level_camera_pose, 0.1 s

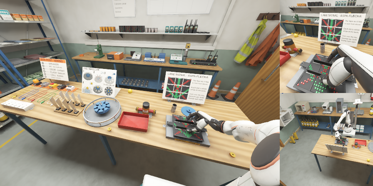R 346 582 408, -52 84 16, 23 -4 97, 36, tips 22 28 176, 21 107 178, 9 64 89, -15 61 80, -31 60 72. Base. Camera 656, 0 59 81, 100 0 0
R587646352448584516523496597036t500500500i500500500m500500500r500500500l500500500 B500500500

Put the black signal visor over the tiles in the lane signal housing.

Rt500499500i500501500l501500500
